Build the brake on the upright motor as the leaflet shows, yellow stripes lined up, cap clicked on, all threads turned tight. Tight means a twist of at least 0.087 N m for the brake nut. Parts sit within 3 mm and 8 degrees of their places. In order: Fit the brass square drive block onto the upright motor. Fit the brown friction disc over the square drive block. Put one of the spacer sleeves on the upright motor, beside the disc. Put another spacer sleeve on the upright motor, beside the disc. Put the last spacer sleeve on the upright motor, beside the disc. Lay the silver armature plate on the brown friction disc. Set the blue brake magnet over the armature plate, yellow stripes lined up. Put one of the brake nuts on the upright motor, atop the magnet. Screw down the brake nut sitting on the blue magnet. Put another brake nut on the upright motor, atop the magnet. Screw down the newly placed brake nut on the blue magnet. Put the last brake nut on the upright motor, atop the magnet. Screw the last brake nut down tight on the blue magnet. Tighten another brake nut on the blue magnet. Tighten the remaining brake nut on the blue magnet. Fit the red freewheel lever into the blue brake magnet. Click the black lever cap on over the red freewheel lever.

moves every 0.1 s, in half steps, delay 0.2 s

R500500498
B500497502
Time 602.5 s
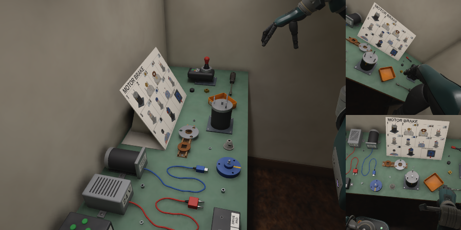C536 R602588482500600500408500538096t515488623i521606624m504606625r487607622l472604602e683588446

B500488509
B499477517
B499468524
B499462527
B500461528
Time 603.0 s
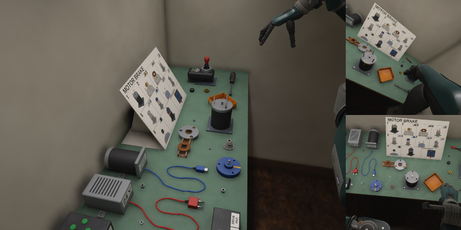C536 R601587485500600500407500536096t515488623i521606624m504606625r487607622l472604602e683589452

B500465526
B500474520
R496496490 B500485512
hold
hold
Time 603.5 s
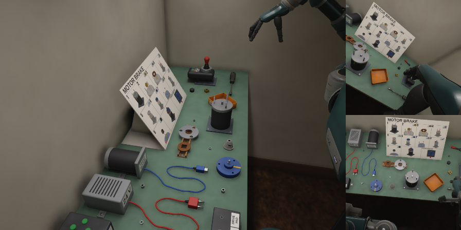C536 R594588501500600500404500527096t515488623i521606624m504606625r487607622l472604602e679589474

hold
hold
hold
hold
hold
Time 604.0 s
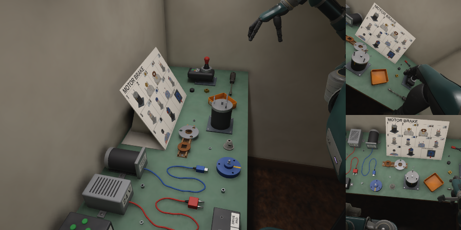C536 R594588500500600500404500527096t515488623i521606624m504606625r487607622l472604602e679588475

hold
hold
Ri499500500m500496500
Ri497500500m500476497r500484501l500495502
Ri496500500m501449480r500456492l502471507
Ri495500500m502444456r502437465l506442492
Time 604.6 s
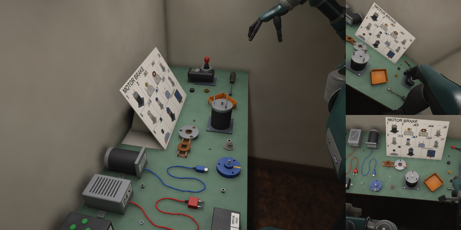C536 R594588501500600500404500527096t515488623i521606624m504604625r487606622l472604602e679589475

Rm502464456r503451448l507441464
Rm501486472r503477456l505465455
Rl501491468
Rm500499495r500500495l500500488
Rr500500496l501500494
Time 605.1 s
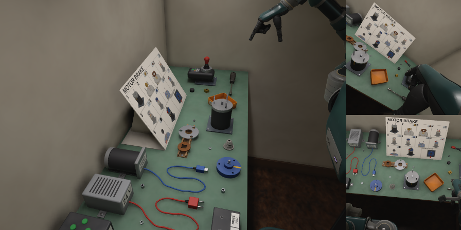C536 R594588501500600500404500527072t515488623i515605624m506545580r490540575l479538575e679589475

hold
Rr500500498l500501497
Rr500500499
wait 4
R486488504500506500500t500504501i500490502
R472480515500514500500t500510502i500485502
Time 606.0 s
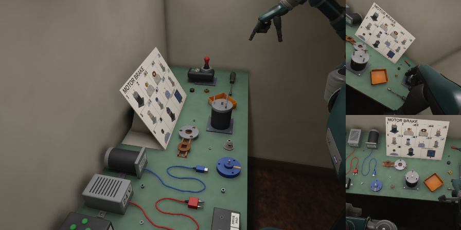C536 R594588501500600500404500527072t515488623i515605624m506544575r490540566l479539560e679589475

R451488526500524500500t500511501i500484501
R437504534500530500500t500513500i500488500
R423524541500538500500t500510500i500489500
R416540546502542500500t500511500i500488500
R413554548502544500500t500512500i500488500
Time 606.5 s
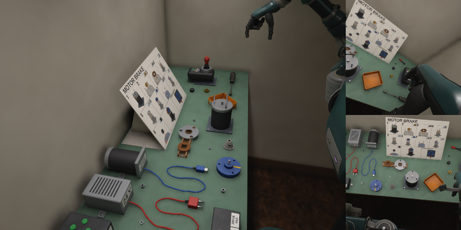C536 R585586506500600499409500541051t515500625i515588625m506544575r490540566l479539560e670587481

R413562548502544502500t500511500i500495500
R418570545502542502500t500510500i500495500
R423578541502540502500t500500499i500496500
R429584538502538500500t500509498i501485497m500500498r500501498l500500498
R433590537502534500500t500502500i500499500m500500499r500501500l501500500
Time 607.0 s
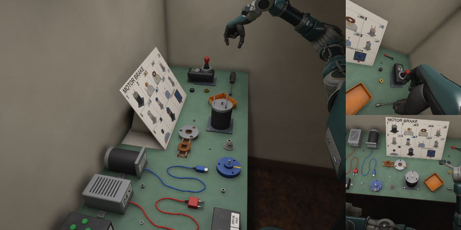C536 R563600519500600499431500573028t515516625i515575626m506544575r490540566l479539560e652591489

R441596534502526500500t500504500
R448598529502518502500t500504500i500499500r499500500l501500500
R459596523500510502500t500501500i500502500m500500501r499500500l499500500
R468594517l499500500
R478586512i499504501
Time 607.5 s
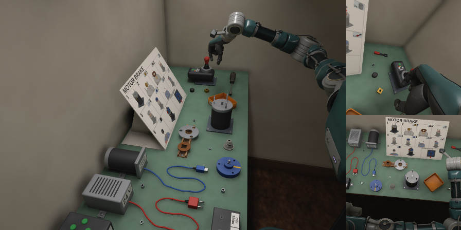C536 R546625530500600500453500588021t515521624i516570625m506543574r490541566l479539560e636601493

R483576507i499502500l501500500
R490564502
R496556499
R500544498
R502530498
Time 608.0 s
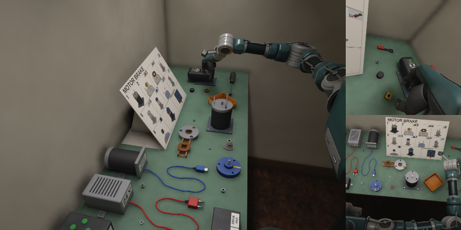C536 R540647533500600500455500589021t515522624i515572625m506543574r490541566l479539560e632607493

R502516498
hold
hold
hold
hold
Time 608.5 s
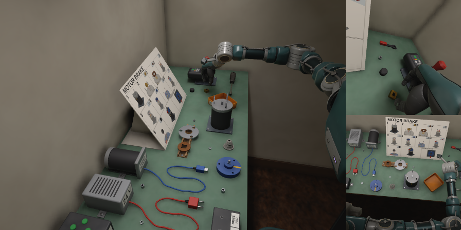C536 R540654534500600500455500589021t515522624i515572625m506543574r490541566l479539560e633608493

hold
R501496494
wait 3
R503506504
R503516506
R503530504
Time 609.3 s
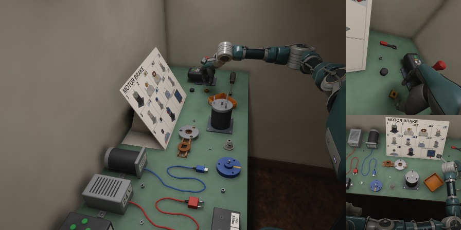C536 R540654533500600500455500589021t515522624i515572625m506543574r490541566l479539559e633608493

R502540500e496500501
R502538498e496500501
R502526498e496504501
R501520496e498510498
R502514498
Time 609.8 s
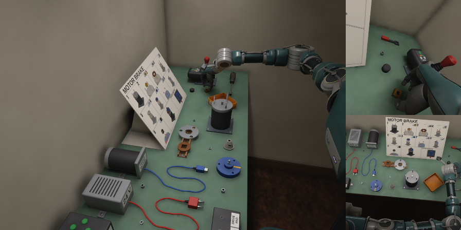C536 R540662534500600500455500589021t515522624i515572625m506543574r490541566l479539559e633608493

R502512498
R502508498t500502500i500498500
R502504498t500504500i500496500
hold
Rt500503500i500496500
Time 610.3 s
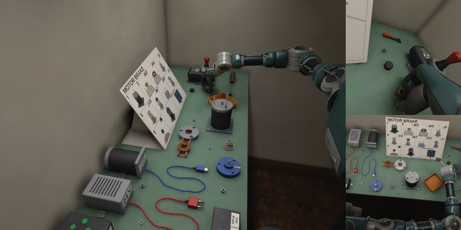C536 R540666534500600500455500589020t515522624i515571625m506543574r490541566l479539559e632610492

Rt500503500i500496500
Ri500496500
Rt500503500i500496500
Rt500503500i500495500
Ri500495500
Rt499503500i500495500
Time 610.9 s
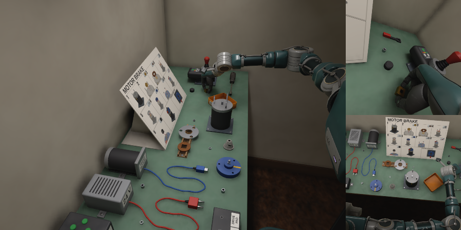C536 R540666534500600500455500589012t515527624i515566625m506543574r490541566l479539559e632610492

Rt499503500i500495500
Rt500501500i500497499
Rt501505499i501493498m500500498r500500499l500500499
Rt502510497i502490496m500500497r500500497l500500497
Rt502511497l501500497
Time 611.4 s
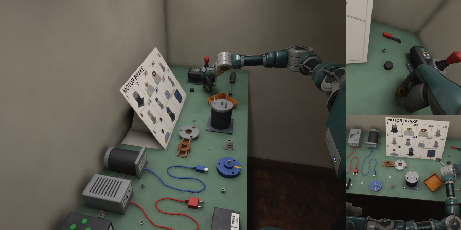C536 R540666534500600500455500589008t515529624i515562626m506543574r490541566l479539559e632610492

Rt501512497i502489497m500500497r500500497
Rm500500497r500500497l501501498
Rm500500497l500500498
Rm500500497r500500497l500500498
R502496498m500500497r500501497l500500498
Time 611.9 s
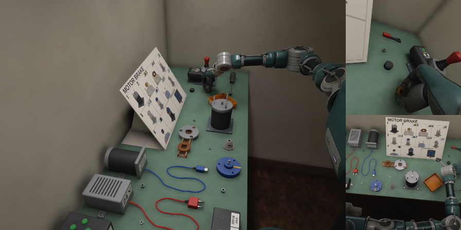C536 R540666534500600500455500589007t516530624i516560625m506544570r490540562l479540556e632610492

R502484498
R501466496m500500497r500501497l500501498
R501446492
R501432482
R504424461i501489496m500501498r500501499l500501498
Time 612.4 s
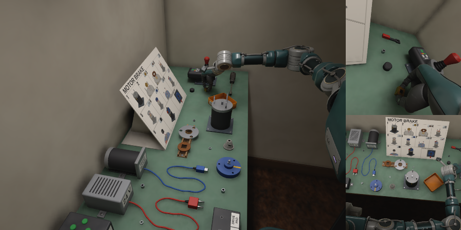C536 R540664534500600500455500589007t515530624i516560626m506544567r490541559l478540553e633609492

R507420442500494500500
R508422424500470500500
R510428411500440500500
R511438405500416500500
R511446405500402500500
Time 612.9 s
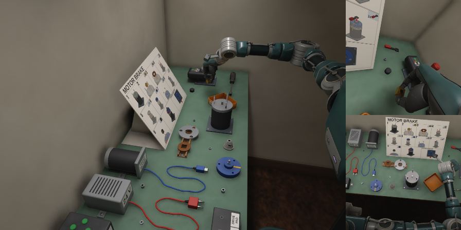C536 R541645523500600500447500585007t515530624i516560625m506545563r490542556l478542551e637603493

R509454403498396500500
R509458403498394500500
R507462402498394500500
R507464404498394500500
R507472402498394500500
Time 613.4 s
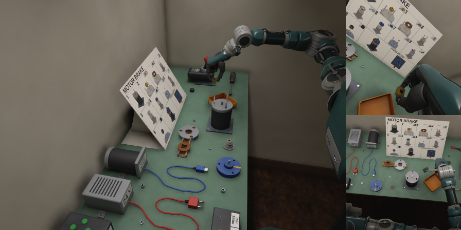C536 R543631498500600500401500516007t515530624i516560625m506545563r490542556l478542551e648593491

R507476404498396500500
R508482410498404500500
R507486416498412500500e428538505
R507496428498424500500
R505504441498438500500
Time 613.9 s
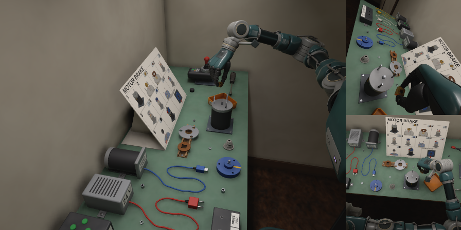C536 R544625476500600501422501437007t515530624i516560625m506545563r490542556l478542551e636602493

R505514457498456498500
R503518471500470500500
R502512486500484500500
R501504494
hold
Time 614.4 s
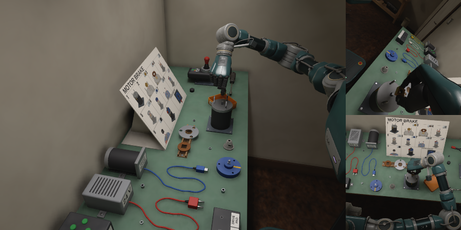C536 R545626461500600500470500405007t515530624i516560625m506545563r490542556l478542551e624608493

hold
R502508498500498500500
R500516498t502512497m500500499r500501499
R500520498
R502518498
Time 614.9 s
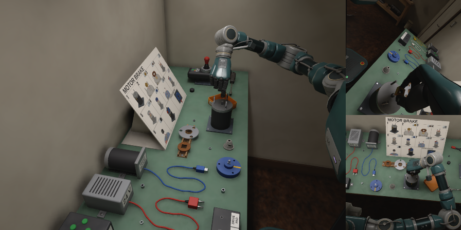C536 R545628460500600499473500404007t515530624i516560625m506545563r490542556l478542551e623608493

R502518498
R502516498
R502512498
R502508498
R502506498
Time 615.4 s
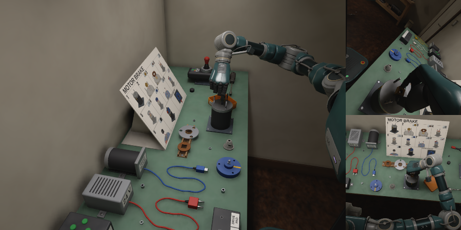C536 R545633460500600500473500404007t516530624i516560625m506545563r490543556l478542550e624609493

R502504498
R502504498
R501504496
R501504496
hold
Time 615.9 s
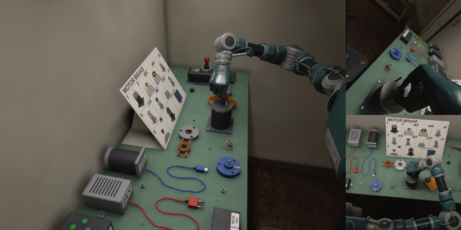C536 R545635461500600500473500404007t516530624i516560625m506545563r490543556l478542550e625609493

hold
R502498498
R502500498
R502508498
R502516498
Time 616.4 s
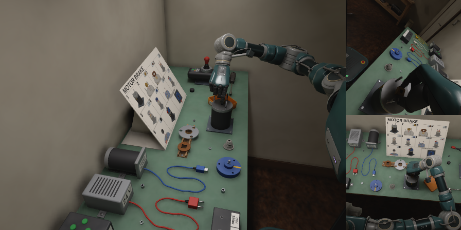C536 R545635460500600500473500404007t516530624i516560625m506545562r490543556l478542550e625610493

R502514498
R502508498t501509498i501492498
Rt500503499i500497499
Rt500499500i500501500
Ri500501500
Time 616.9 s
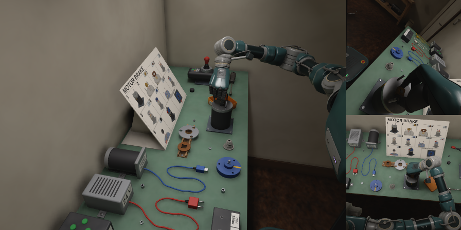C536 R545638461500600500473500404007t516530624i515560625m506545562r490543556l478542550e626610492

Rt500498500i500502500
Rt500498500i499502500
Rt500494500i499507500m500500502r500499501l500499501
Rt500496500i500506500r500499502l501497503
Rt500498500m500499507r500498506l500499504
Rm500499504r500499504l501499503
R501496496m500499508r500499503l501500506
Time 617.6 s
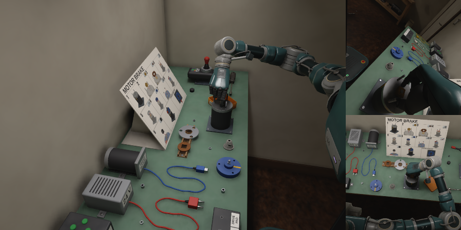C536 R545638461500600500473500404017t515524624i515568626m506545564r490542557l478540552e626610492

R501478496r500498503
R499458496t500498500i500502500m500500505r500498503
R492440491502506500500t500492500i500508500r500499503l500500502
R481436481502516500500t500487500i500513500
R455458457500538500500t500484500i500516500
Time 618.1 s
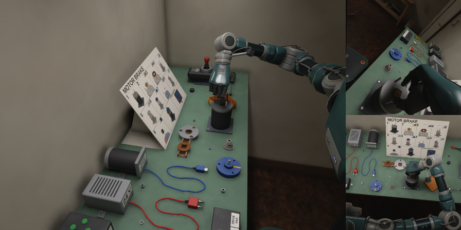C536 R545633460500600500473500404018t515524624i515570626m507543573r490539563l479539559e624610492

R430490432500558500500r500501501
R418516418500568500500r500501501e456512493
R414530417500572502500r500501501
R416540418500572502500
R418548420500570502500r500500501
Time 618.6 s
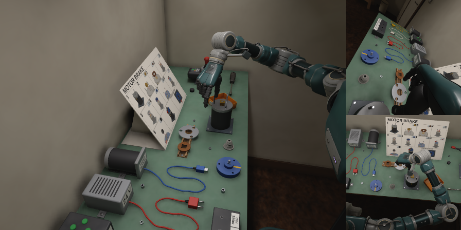C536 R532627448501600500439501420043t515507624i515587626m506544574r490540565l479539560e614611491

R426554427498566502500
R435558433499556504500
R447560446501534504500
R459562458
R473560472
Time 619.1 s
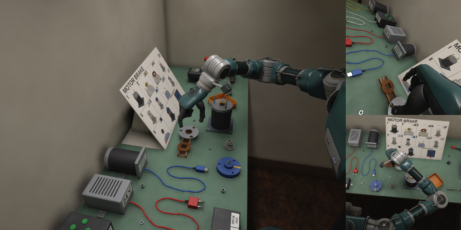C536 R511640430501600499405501468044t515506624i515587626m506544574r490540566l479539560e595618485

R485554480
R492544489
R497534492500500500500
R501520496
hold
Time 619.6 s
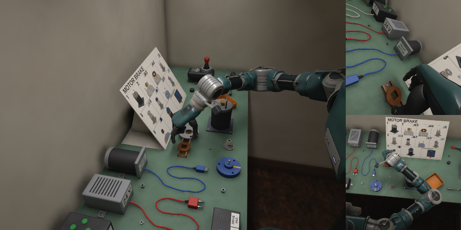C536 R503655423500600500404500474044t515506624i515587626m506544574r490540566l479539560e590626479

hold
hold
R500508502500502500500
R499518504
R500524502
R502524498
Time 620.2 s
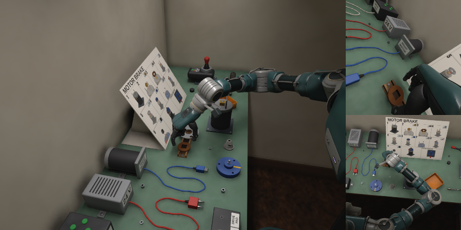C536 R503658423500600500403500474044t515506624i515587626m506544574r490540566l479539560e590627479

R502520498
R502516498
R502512498
R502510498t500502500i500499500
Rt500505500i500497500
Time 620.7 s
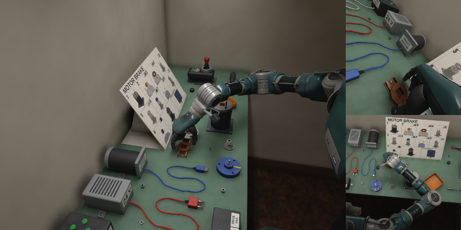C536 R503663424500600500403500475044t515506624i515587626m506544574r490540566l479539560e592630479

hold
Rt500504500i500496500
Rt500504500i500496500
Ri500496500
Rt500503500i500496500
